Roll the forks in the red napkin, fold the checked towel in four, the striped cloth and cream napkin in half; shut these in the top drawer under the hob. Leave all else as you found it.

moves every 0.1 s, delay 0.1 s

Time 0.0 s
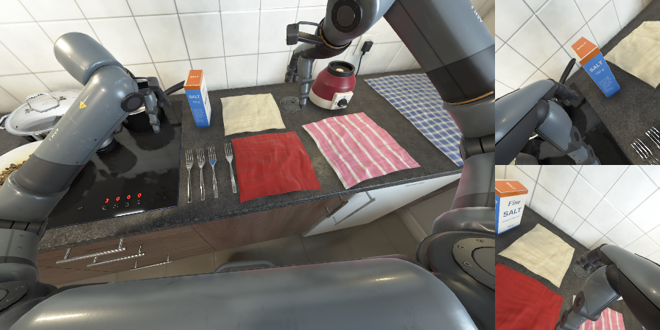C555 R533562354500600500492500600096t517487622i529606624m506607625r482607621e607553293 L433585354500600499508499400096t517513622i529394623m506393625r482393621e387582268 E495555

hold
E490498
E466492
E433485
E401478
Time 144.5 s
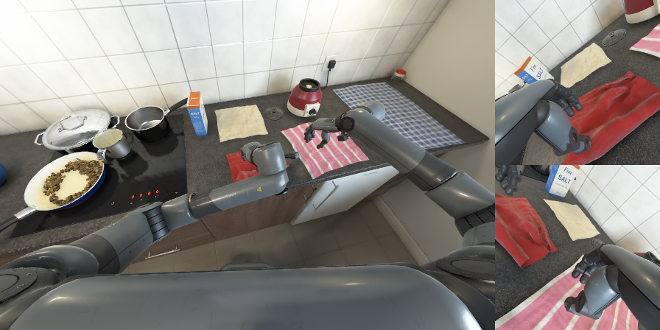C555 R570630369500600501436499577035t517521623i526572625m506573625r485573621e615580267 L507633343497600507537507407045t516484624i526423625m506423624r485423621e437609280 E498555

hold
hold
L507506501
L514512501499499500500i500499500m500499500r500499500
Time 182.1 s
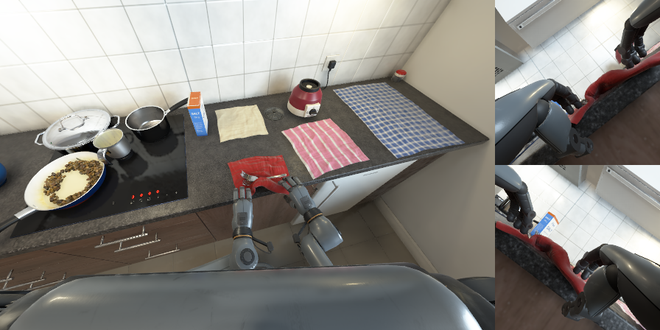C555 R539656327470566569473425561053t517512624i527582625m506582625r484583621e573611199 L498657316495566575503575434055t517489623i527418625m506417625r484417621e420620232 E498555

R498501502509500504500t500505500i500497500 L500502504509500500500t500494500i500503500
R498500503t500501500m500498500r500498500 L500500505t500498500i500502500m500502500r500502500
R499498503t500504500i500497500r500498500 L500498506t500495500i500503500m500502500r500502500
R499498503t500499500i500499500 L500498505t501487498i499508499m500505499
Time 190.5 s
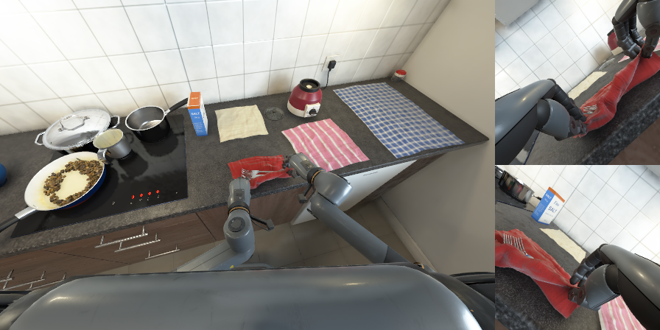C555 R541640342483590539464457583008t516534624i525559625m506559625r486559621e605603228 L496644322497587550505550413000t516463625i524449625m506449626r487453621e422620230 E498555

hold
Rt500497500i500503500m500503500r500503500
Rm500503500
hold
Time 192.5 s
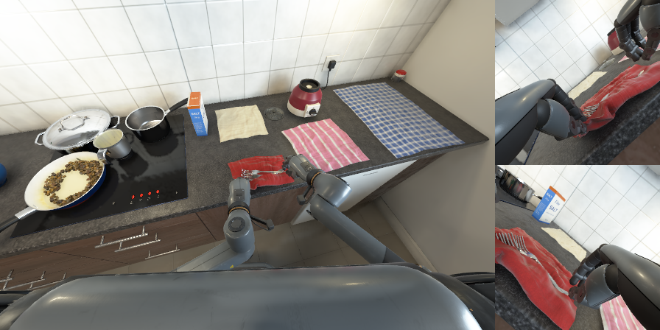C555 R541642342483590539464457583002t517539623i524556625m506558625r487555621e604603227 L496644322497587550505550413000t516463625i524449625m506449626r487453621e422620230 E498555

Ri500495500m500495500
R500500500t500503500m500495500
Rt500503499i500498499m500499499
Rt501510497i500494498m500498499
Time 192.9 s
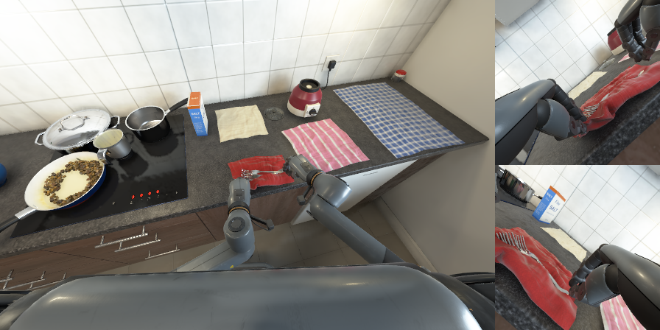C555 R541642342483590539464457583000t517541623i524553625m506552625r487552621e604603227 L496644322497587550505550413000t516463625i524449625m506449626r487453621e422620230 E498555

Rm500498499
Rt500503499i500497499m500499500
hold
hold
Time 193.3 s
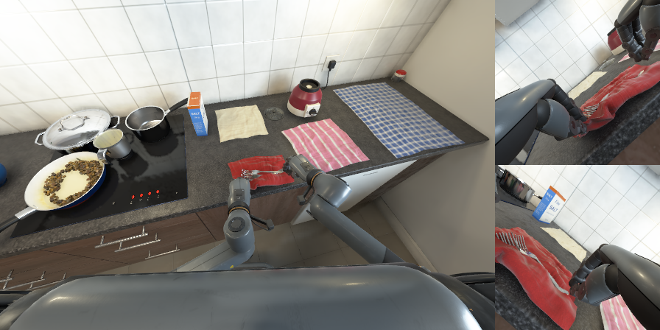C555 R541642342483590539464457583000t516542623i524553625m506552624r487552621e604603227 L496644322497587550505550413000t516463625i524449625m506449626r487453621e422620230 E498555

R501500496497500498500t501502499i500498499m500501500r500501500 L500500498502500500500
R501501492493500496500t501500500i500500499m500502500r500502500 L500501497503500500500
R501502491491500496500t500492500i501507500m500508500r499509500 L500501497504500500500
R501502491491500497500t500496500i500504500m500504500r500505500 L501501497504500500500
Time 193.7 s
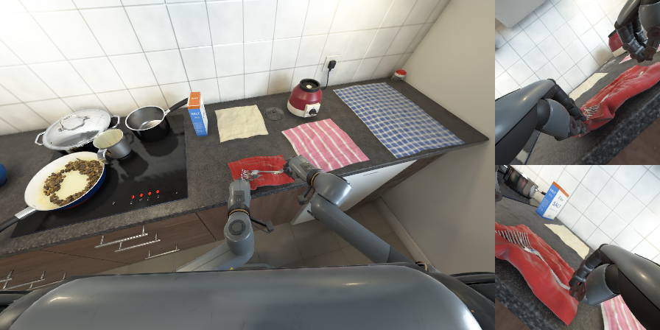C555 R541642339487594531462466586000t517540623i524554624m506555624r487554621e608600230 L496644321497585553505553416000t516463625i524449625m506449626r487453621e421620229 E498555

R500503492492500497500t500491501i501508501m500507501r499508500 L501501497503500500500
R501503493492500496500t500496500i500503500m500503500r500503500 L501501496503500500500
R501503494491500496500t500492500i501508500m500508500r499508500 L501502496504500500500
R500504494491500496500t500498500i500502500m500502500r500502500 L501502496504500501500
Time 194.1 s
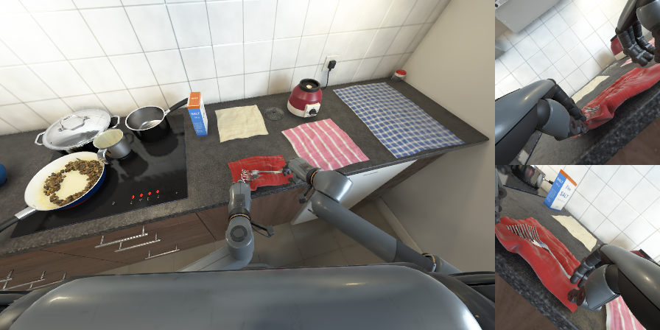C555 R542644335492598519461479590013t517532623i525561625m506562624r486562621e611597235 L496645320497582558505558419000t516463625i524449625m506449626r487453621e420619229 E498555

R500505496492500496500t500494500i501506500m500506500r499506500 L500502497504500500500
R500505497492499496500t500497500i500502500m500502500r500502500 L500503497504500500500
R500505498493499497500t500492500i501508500m500508500r499507500 L501504496504500500500
R500505498495500498500t500497500i500502500m500502500r500502500 L501504496505500500500
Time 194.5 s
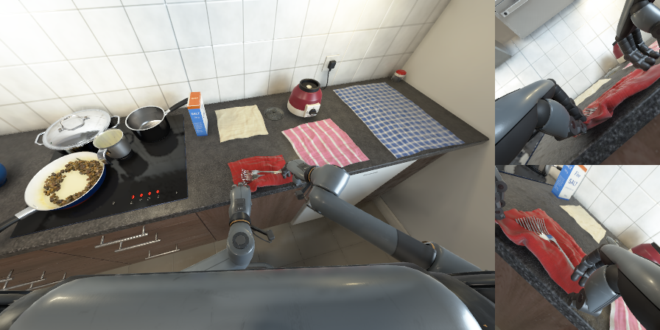C555 R542646334497600509460491591022t517528623i525566625m506566624r486567621e613595239 L496646318496578562504562422000t516463625i524449625m506449626r487453621e419619228 E498555

R500506498497500499500t500493500i501506500m500506500r499506500 L501504495505500501500
R500507499497500499500t500498500i500502500m500502500r500502500e501499506 L501505495505500501500
R500508499496500498500t500494500i501505500m500505500r500505500 L501506496505500500500
R501508500497500498500t500496500 L501507496505500500500
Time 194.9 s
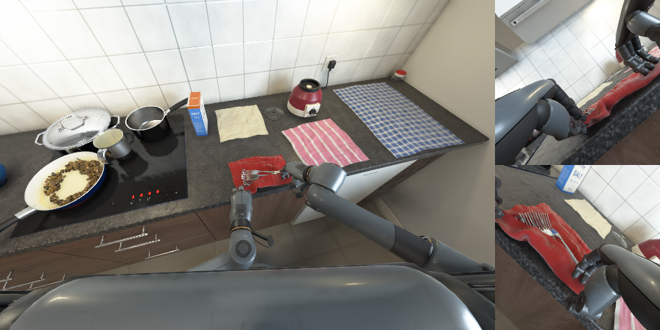C555 R542649333499600503460497591033t516522623i526572625m506572624r485572621e613595242 L497648317496573568504568427000t516463625i524449625m506449626r487453621e419619229 E498555

R500505500498500499500m500503500r500503500
R500502500 L500501499
Ri500501500
hold
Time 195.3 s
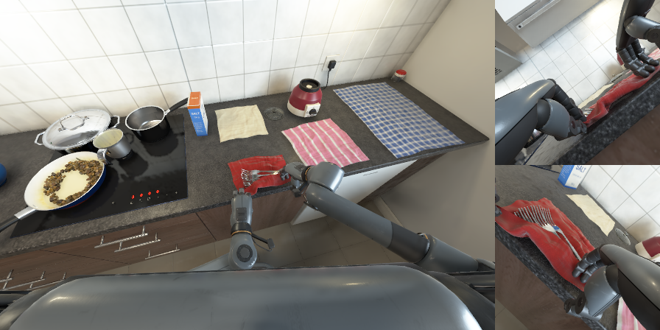C555 R542650333501600500460500592040t516518623i526574625m506574624r485575621e612595244 L497649316496571571504571429000t516463625i524449625m506450626r487453621e419619229 E498555

Rr500501500
R500501500t500499500i500501500m500502500r500502500 L500501500
R500502498m500503501 L500502499502500500500
R501502496i500502500 L500502498504500500500
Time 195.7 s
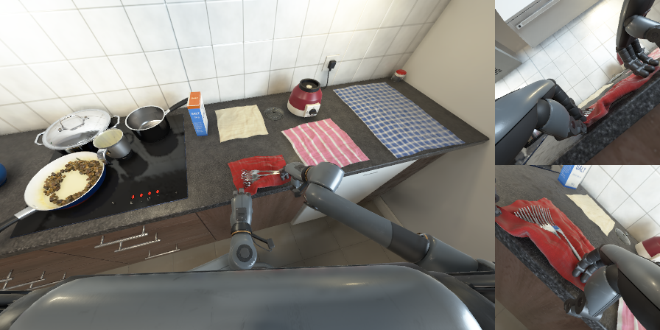C555 R542651333501600500460500592041t516518623i526575625m506575624r485576621e612595244 L497649316496570571504571430000t516463625i524449625m506450626r487453621e419619229 E498555

R502502495500500501500m500503501 L500502497505500500500
R502503494501500501500 L501503497504500501500
R502503493 L501503498503500501500
R502503492500500500500t501499500 L501502498503500500500
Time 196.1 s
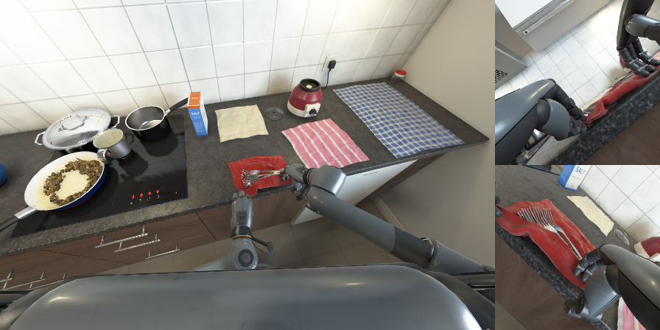C555 R543651331499600502460498591044t516518623i526577625m506578625r485577621e613594241 L497650315495566575503575434000t516463625i524449625m506450626r487453621e419619230 E498555

R502503492500500500500 L501503497504500500500
R503503491501500501500t500499500r500501500 L501503497504500500500
R503503490 L500502497503500500500
R503503490500500500500t500499500 L500502497503500500500
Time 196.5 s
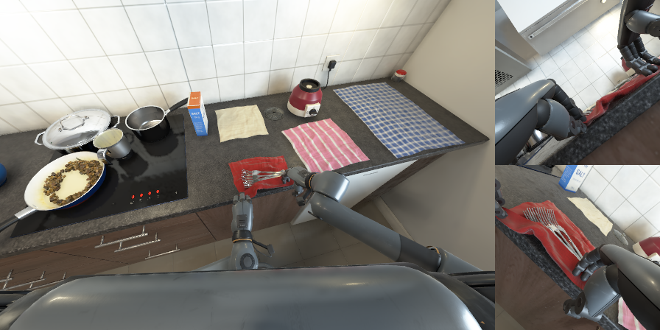C555 R544651328499600504460495591045t517517623i526577625m506579625r485577621e614594237 L498651314495561579503579439000t516463625i524449625m506450626r487453621e419619230 E498555

R502502490500500500500 L501502498504500500500
R502502491m500498500 L501502498504500501500
R502502494500500500500
hold
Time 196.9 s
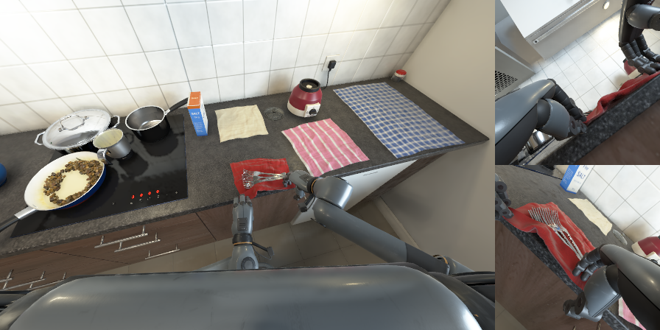C555 R544651324498600505459495591045t517516623i526577625m506579625r485577621e614592233 L498652313495557582503582443000t516463625i524449625m506450626r487453621e420619231 E498555

Rm500498500
R500502500 L500500500
hold
R501502499t500499500i500501500m500499500r500501500
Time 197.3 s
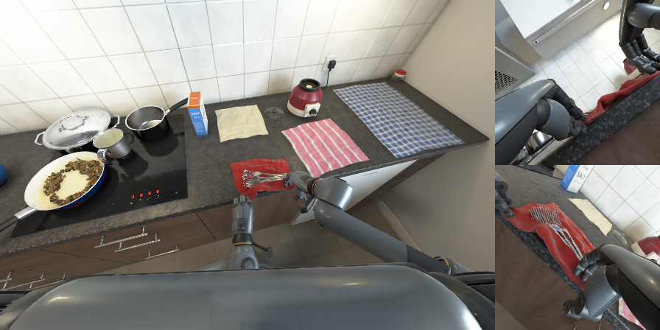C555 R544651324498600506459494591045t517516623i526577625m506578624r485577621e615592232 L498652313495557582503582443000t516463625i524449625m506450626r487453621e420619231 E498555

R502502495500500501500
R502502492501501501500t500498500i500502500m500500501r500502500
R502502493502501501500
R502502495503500501500m500501500
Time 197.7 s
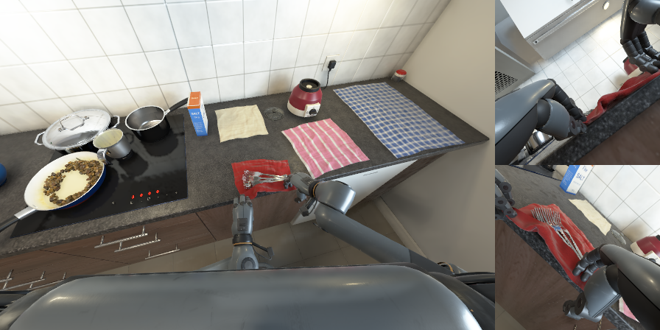C555 R545651322497600507460492591047t517515623i526578625m506578625r485579621e615592230 L498652313495557582503582443000t516463625i524449625m506450626r487453621e420619231 E498555

R501500498506500503500m500501500
R500499500509500504500
R500498500510500504500
R500498501511500505500
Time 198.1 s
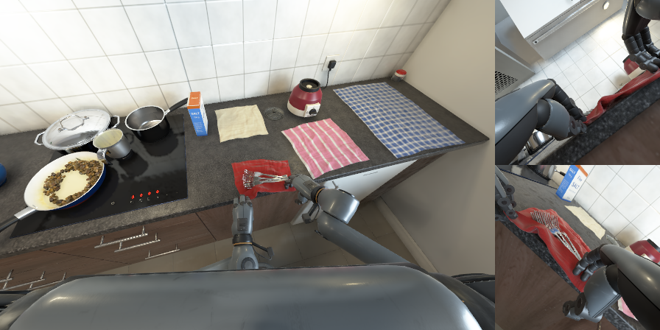C555 R545651321493598517460481590048t517514623i526579625m506579625r485579621e613593222 L498652312495557582503582443000t516463625i524449625m506450626r487453621e420619231 E498555

R500501501514500506500
R499503501516500507500
R499505502516500507500
R498507503517500507500
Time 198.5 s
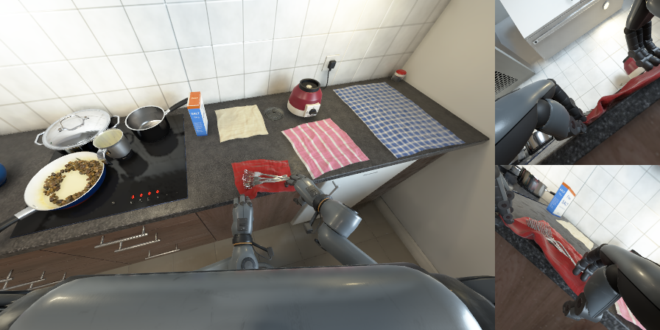C555 R545652323483590540464456582048t517514623i526579625m506579625r485579621e599600206 L498652313495557582503582443000t516463625i524449625m506450626r487453621e420619231 E498555

R498508504517500508500
R497508504517500508500
R497508505517500507500
R496507505517500507500
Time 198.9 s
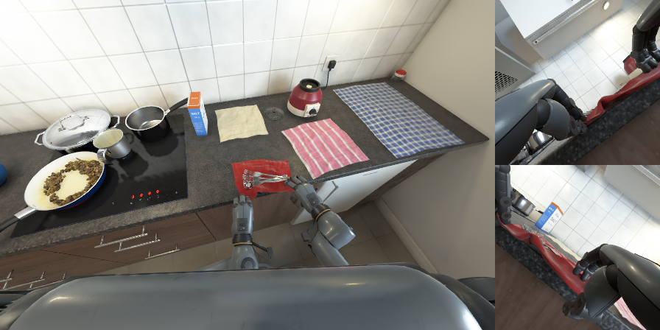C555 R544654325474576559469435570048t517514623i526579625m506579625r485579621e584606199 L498652313495557582503582443000t516463625i524449625m506450626r487453621e420619231 E498555

R496506506517500508500
R497504506515500507500
R497502508508500504500
R497500508
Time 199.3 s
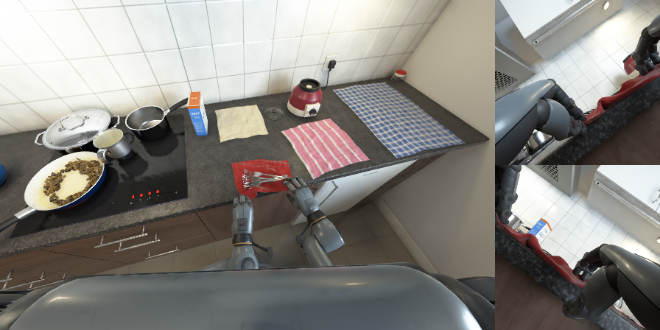C555 R542656328468558575476418553048t517514623i526579625m506579625r485579621e569612200 L498652313495557582503582443000t516463625i524449625m506450626r487453621e420619231 E498555

R498499505
R500500502500500500500
R500500500
hold
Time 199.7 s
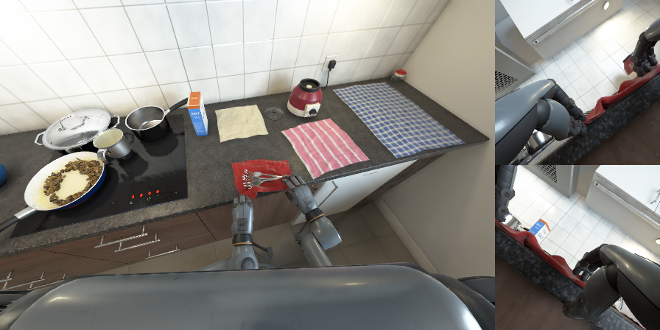C555 R542656330467557575477418552048t517514623i526579625m506579625r485579621e568614203 L498652313495557582503582443000t516463625i524449625m506450626r487453621e420619231 E498555

hold
R500502500
R500504500
R500505500
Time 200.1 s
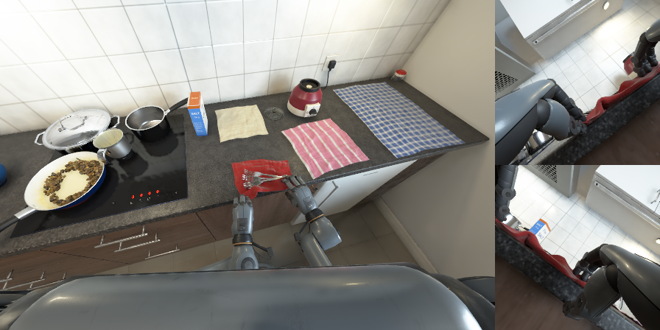C555 R542657330467557575477418552048t517514623i526579625m506579625r485579621e568614203 L498652313495557582503582443000t516463625i524449625m506450626r487453621e420619231 E498555

R500505499t500501500r500497500
Rt500505500i500497500m500498499r501494500
R501500499t500503500m500496499r500498500
R501498498i500499500m500498499r500496500
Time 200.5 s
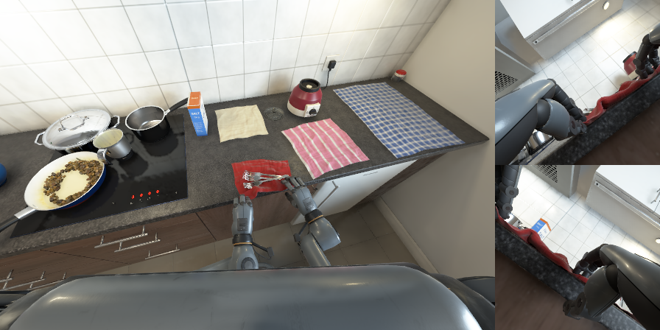C555 R542658329467557575477418552044t517517623i526577625m506579624r485575621e568614203 L498652313495557582503582443000t516463625i524449625m506450626r487453621e420619231 E498555

R501498498t500506500i500497500m500497500r500497500
R500498499t500504500i500495500m500496500
R500498499t500504500m500496500r500496500
R501498499t500503500i500495500m500495500
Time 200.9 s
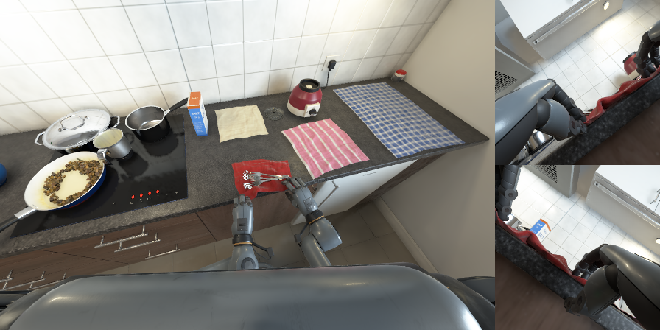C555 R542657329467557575477418552037t517521623i526574625m506575624r485573621e568614202 L498652313495557582503582443000t516463625i524449625m506450626r487453621e420619231 E498555

R501497499t500503500i500495500m500495500r500496500
R501497499t500503500i500495500
R500498498t500503500i500495500m500495500r500496500
R500498498t500504500m500495500
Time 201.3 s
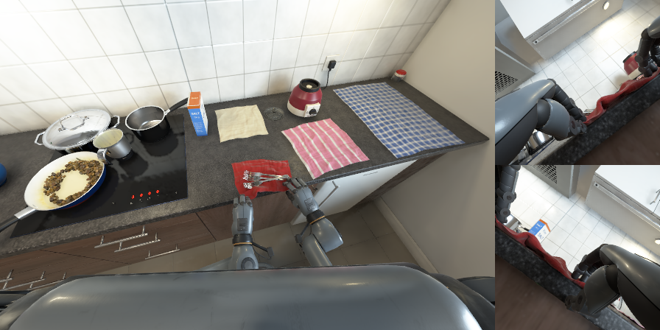C555 R542656328467557575477418552029t517524623i525568625m506571624r486568621e569613201 L498652313495557582503582443000t516463625i524449625m506450626r487453621e420619231 E498555

R501498499i500495500m500495500r500496500
R501498499t500504500m500495500r500497500
R501498498t500504500i500495500m500495500r500496500
R500498498t500504500m500495500r500496500
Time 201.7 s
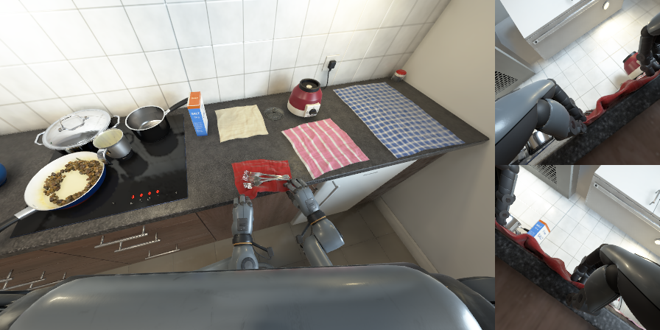C555 R542655328467557575477418552019t517528623i525563625m506564625r486564621e569613201 L498652313495557582503582443000t516463625i524449625m506450626r487453621e420619231 E498555

R500498499t500504500i500495500m500495500r500496500
R501498499t500504500m500496500r500496500
R501498499t500504500i500496500m500496500r500496500
R501497499t500504500
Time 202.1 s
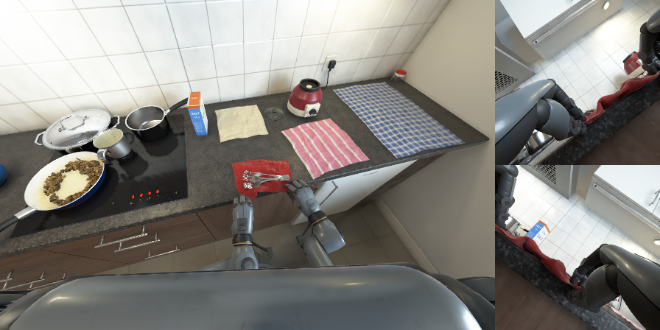C555 R543654327467557575477418552009t517533623i525559625m506559625r486559621e569612200 L498652313495557582503582443000t516463625i524449625m506450626r487453621e420619231 E498555

R500496499t500504499i500496499m500498499r501494500
R500496499t501509497i499493497m500496498r501493500
R501497500t501514495i499490497m500495498
hold
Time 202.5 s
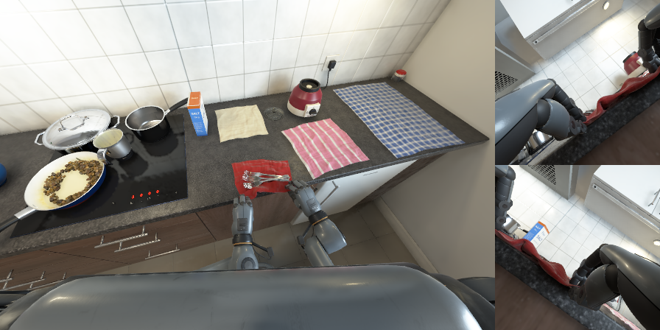C555 R543652327467557575477418552000t517539622i524554624m506556624r487552621e570612199 L498652313495557582503582443000t516463625i524449625m506450626r487453621e420619231 E498555

hold
R500500500t501511496i499492497m500497499r500499500
hold
Rm500496499
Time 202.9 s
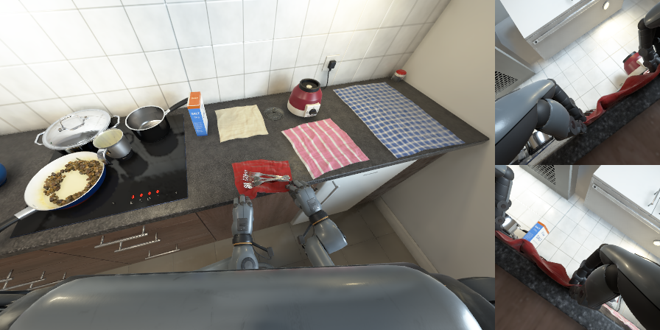C555 R543652327467557575477418552000t517540622i524553624m506555624r487550621e570611199 L498652313495557582503582443000t516463625i524449625m506450626r487453621e420619231 E498555

Rt502512496
hold
Rr500499500
Ri499491497
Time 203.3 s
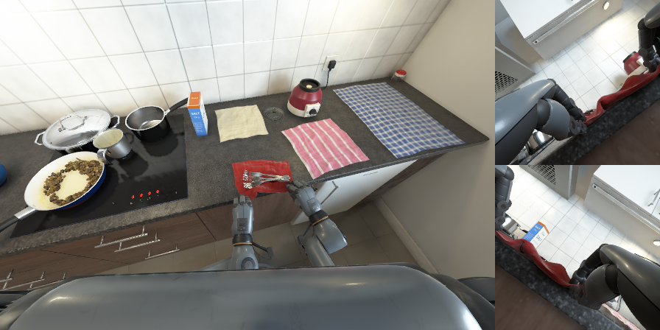C555 R543652327467557575477418552000t517540622i524553624m506554624r487550621e570611199 L498652313495557582503582443000t516463625i524449625m506450626r487453621e420619231 E498555

R501497499502500501500m500496498 L500499499502500500500
R502495498503500501500 L499499499503500500500
R502495497503500501500r500499500 L499500498503500500500
R502497497503500502500 L499500498503500500500
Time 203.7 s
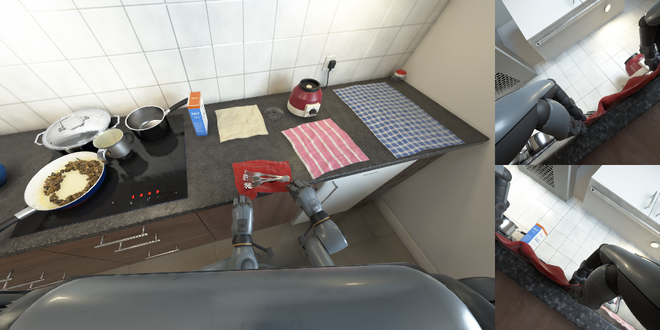C555 R544651326467555577477416550000t517540622i524553625m506554624r487549621e570611198 L497651312495555583503584445000t516463625i524449625m506450626r487453621e420619231 E498555

R502499496503500502500 L499501498503500500500
R502501495503500501500 L499502498503500500500
R502502495503500501500 L499503498503500500500
R502503494503500501500t502513495 L499504498503500500500
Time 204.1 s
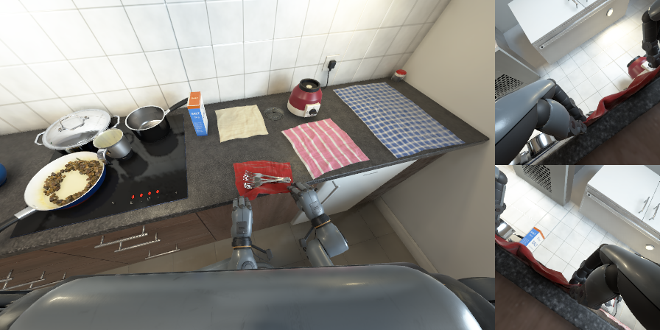C555 R544651324466551579479414546000t517540622i524553625m506554624r487548621e569611198 L497652311495551586503586449000t516463625i524449625m506450626r487453621e420619232 E498555

R503506494503500501500 L499506498503500500500
R503507494502500502500 L499506498503500501500
R502503496501500501500
L500501500
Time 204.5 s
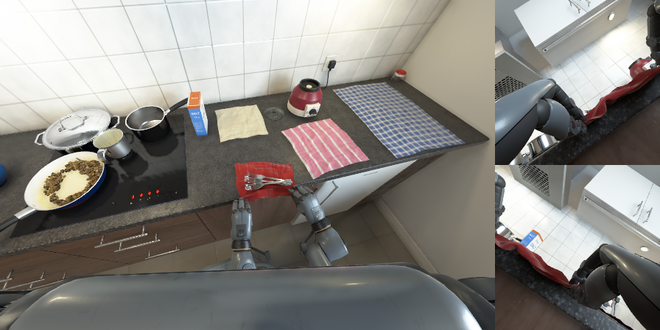C555 R545653322464547581481412543000t517540622i524553625m506554624r487548621e568611197 L497654311495547588502588453000t516463625i524449625m506450626r487453621e420620233 E498555

R500500500
hold
R499501500501500500500 L500501500
R499503501502500501500 L500504501502500500500
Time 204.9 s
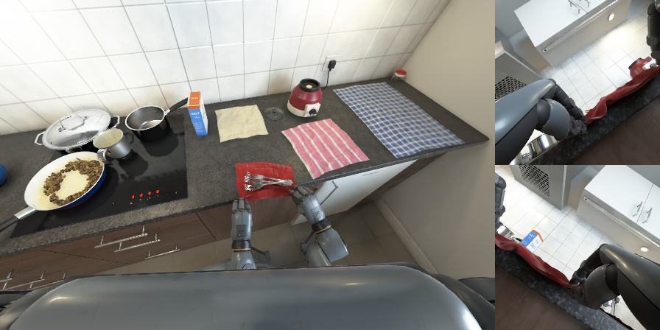C555 R545653322465546581481411542000t517540622i524553625m506554624r487548621e567611197 L497654311495547588502588453000t516463625i524449625m506450625r487453621e421620233 E498555

R499506502503500502500 L499507502504500500500
R499508503504500502500e500505509 L499508502505500500500
R500508503504500502500e503505510 L499508502505500500500
R500507503504500502500e501505510 L499507502504500500500
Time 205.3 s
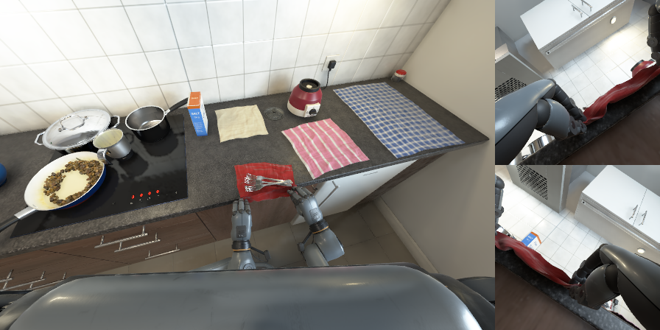C555 R545655323464542583483409538000t517540622i524553625m506554624r487548621e567613200 L496657311495542591502591458000t516463625i524449625m506450626r487453621e422620235 E498555

R499507503504500502500e498506510 L500506503504500500500
R498507503504500502500e497506511 L499506504504499501500
R498507503504500501500e498505510 L499506504504500501500
L499504503
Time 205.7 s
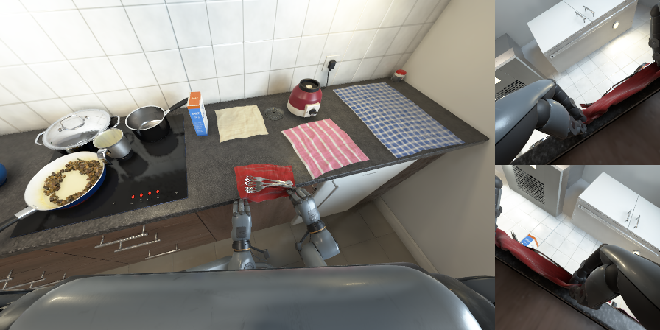C555 R545658324463535586486406532000t517540622i524553625m506554624r487548621e567615205 L496659313494535593501594465000t516463625i524449625m506450625r487453621e425621237 E498555

hold
R500500501
hold
hold
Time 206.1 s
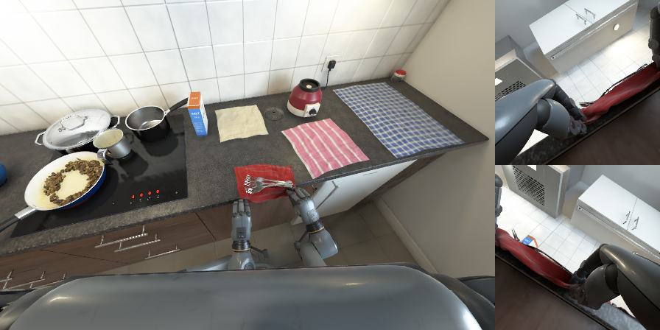C555 R545659325463534586486406531000t517540622i524553625m506554624r487548621e567616206 L496660313494534594501594466000t516463625i524449625m506450625r487453621e426621238 E498555

hold
R500501501
R500501502
hold
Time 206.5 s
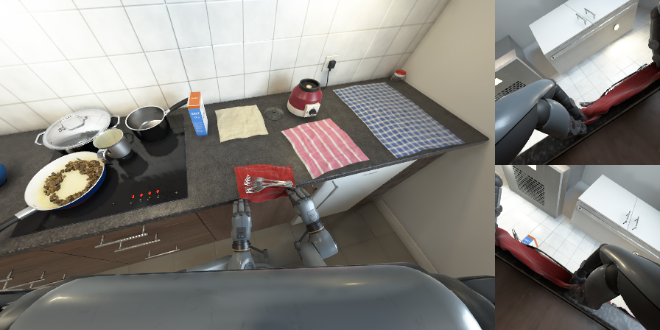C555 R545659325463534586486406531000t517540622i524553625m506554624r487548621e567616206 L496660313494534594501594466000t516463625i524449625m506450625r487453621e426621238 E498555

hold
hold
R500502500t502511497i499493497m500497499r500501500 L499502502t502481493i499510496m500504497r500499500
R500504500t501504499i500498499m500500499r500505500 L499504502t502487496i500505498m500502498r500497500
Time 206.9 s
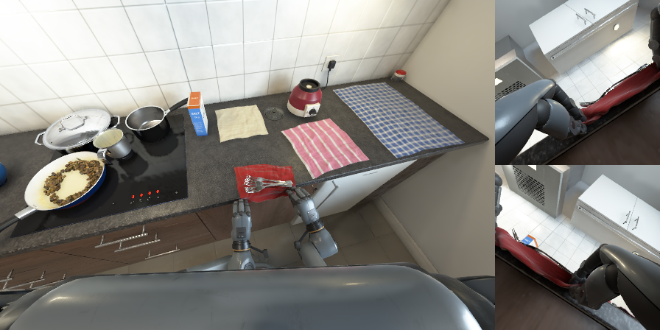C555 R545659325463534586486406531000t517540622i524553625m506554624r487548621e567616207 L496660313494534594501594466000t516463625i524449625m506450625r487453621e426621238 E498555

R499505499t500495501i501507500m500506501r499511500 L500505501t501499498i501495499m500494499r499492500
R499505498t500496501i500504500m500504500r499508500e504500501 L501505500t501496499i500495501m500498500r500495500
R500504497t500489501i501510500m500509501r499511500 L501505498t501501498i501491499m500492500r499492500
R501504496t500496500i500503500m500502500r500504500 L501504497t501501499i500495499m500495501r500497500
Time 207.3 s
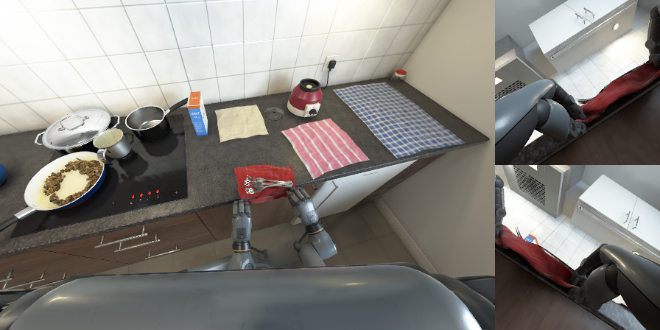C555 R545661324463534586486406531005t517536623i524558625m506559624r487557621e567616207 L496662312494534594501594466000t516462624i524445625m506447624r487446621e427622238 E498555

R502505493t500493500i501507500m500506500r499507500 L502505494t501507499i501491498m500490500r499492500
R502506491t500498500i500502500m500501500r500502500 L503506490t500504500i500498500m500497500r500497500
R503505488t500493500i501507500m500507500r499507500 L503505487t500508501i501494501m500494500r499492500
R503503487t500494500i501506500m500506500r499507500 L502504486t500510501i501492501m500491500r499490500
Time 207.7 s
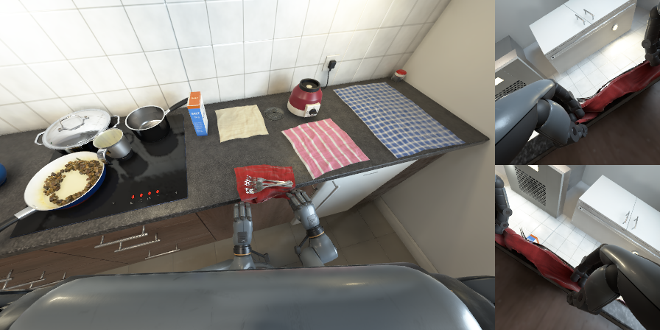C555 R546663320463534586486406531019t517529624i525565625m506565625r486565621e568615205 L498664308494534594501594466013t517467623i525438624m506438625r486439621e429622236 E498555

R503501488498500499500 L502501487498499500500m500492500
R503497489495500498500 L502497488495500499500
R504494490494500498500m500501500 L502495489494500499500
R504492490495500498500 L501493490494500500500
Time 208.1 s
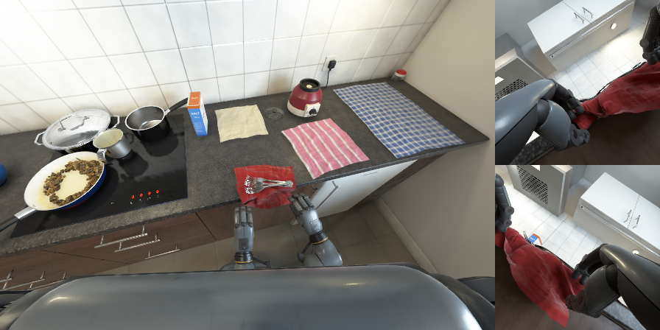C555 R547662315463540584484408537029t516524623i526570625m506570625r485571621e569612199 L498664303494540592502592460029t517476624i526430625m506430625r485430621e427622232 E498555

R504490491495500497500 L501489491494500500500
R503489492495500498500 L501488491494500500500
R502492495497500499500 L501492495
hold
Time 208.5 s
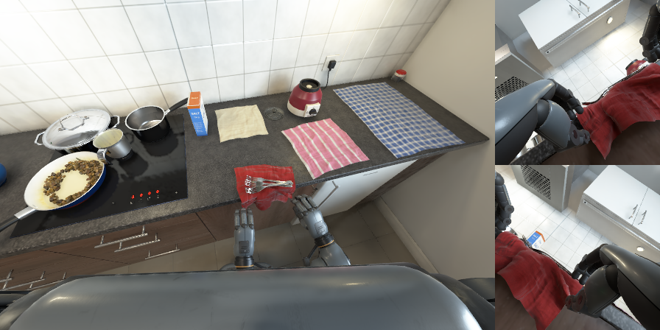C555 R548659311465546581481411542030t516524623i526570625m506570625r485571621e570608194 L499660299494547588502588453029t517476624i526430625m506430625r485430621e424621229 E498555

hold
hold
R500500500
hold
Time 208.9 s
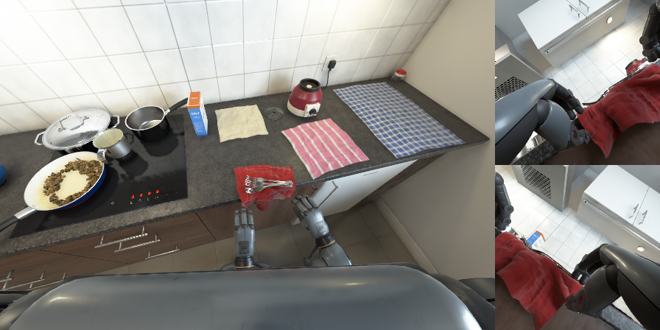C555 R548659311465547581481411542030t516524623i526570625m506570625r485571621e571607193 L499660299494547588502588453029t517476624i526430625m506430625r485430621e424621228 E498555

R500500498
hold
hold
hold
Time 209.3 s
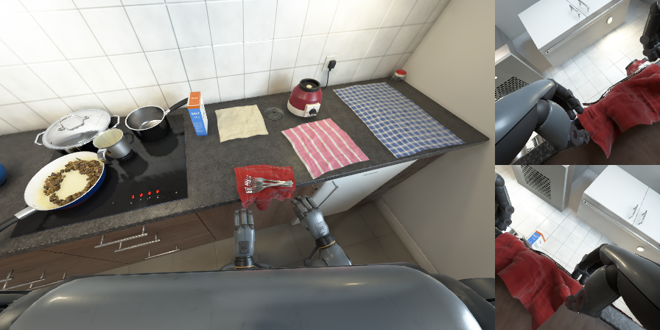C555 R548659311465546581481411542030t516524623i526570625m506570625r485571621e570607193 L499660299494547588502588453029t517476624i526430625m506430625r485430621e424621228 E498555

hold
hold
hold
hold
